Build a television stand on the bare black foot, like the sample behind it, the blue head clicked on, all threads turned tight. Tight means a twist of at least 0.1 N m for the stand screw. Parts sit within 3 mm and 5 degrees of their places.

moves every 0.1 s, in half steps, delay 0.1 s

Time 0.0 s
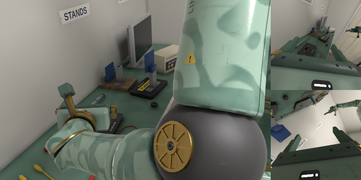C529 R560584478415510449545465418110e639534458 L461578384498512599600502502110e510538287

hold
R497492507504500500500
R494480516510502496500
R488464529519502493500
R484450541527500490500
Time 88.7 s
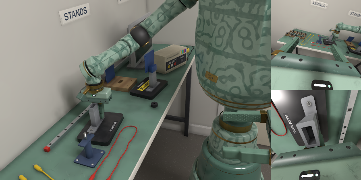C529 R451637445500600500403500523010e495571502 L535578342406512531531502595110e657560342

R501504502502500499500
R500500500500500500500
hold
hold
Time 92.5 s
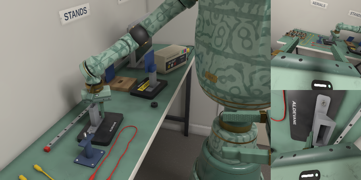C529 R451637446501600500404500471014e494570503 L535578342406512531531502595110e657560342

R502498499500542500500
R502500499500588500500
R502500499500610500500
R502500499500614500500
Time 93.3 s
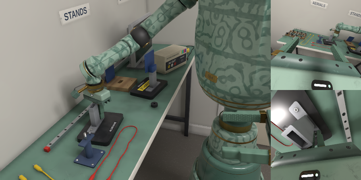C529 R451637446501600500426501568010e496572502 L535578342406512531531502595110e657560342

R500500500500458500504
R500500500500412500500
R498498501500390500500
R498498501500386500500
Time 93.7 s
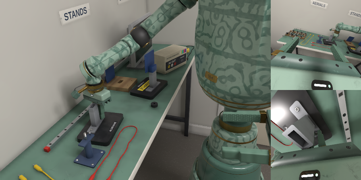C529 R451637446501600500414501551014e495571502 L535578342406512531531502595110e657560342

R498500501500386500500
R498500501500394500500
R498500501500432500500
hold
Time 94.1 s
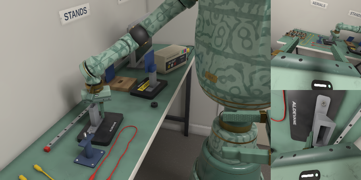C529 R451637446500600500404500472014e494570503 L535578342406512531531502595110e657560342

hold
hold
hold
R503498501498546501487
R503498501498592501500
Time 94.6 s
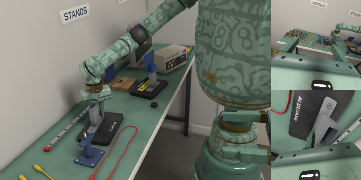C529 R451637446500600500408500461014e494570503 L535578342406512531531502595110e657560342

R503500501500612500500
R503500501500614500500
R503500501500612500500
R503500501499604498500
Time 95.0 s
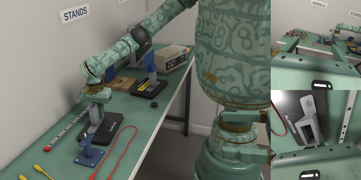C529 R451637446500600499406500534010e495571503 L535578342406512531531502595110e657560342

R503500501499566498500
R503500501500518500510
R503500501500458500504
R500498500500412500500
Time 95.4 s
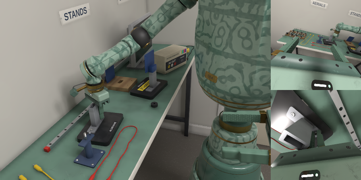C529 R451637446500600499433500575010e496572502 L535578342406512531531502595110e657560342

R498498501500392500500
R498500501500388500500
R498500501502386499500
R498498501502394499500
